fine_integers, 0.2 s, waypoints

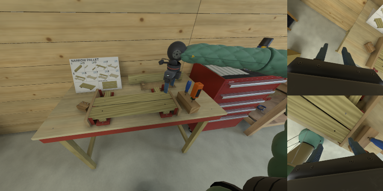R 601 -243 217, 2 -1 -100, 71 -70 2, 83. L 499 660 303, 51 18 -84, 34 -94 1, 46. Base. Head -9 39. Camera 142 -11 552, 76 -12 -63, -16 -99 0
60065,-24319,21717,28852,12004,301,8273,49887,66005,30320,-28867,-5023,-8486,4582,0,0,0,-1558,6813

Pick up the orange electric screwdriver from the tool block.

60287,-32592,24322,30377,7538,120,7823,49886,66050,30288,-28868,-5026,-8476,4582,5,5,3,-1523,6816
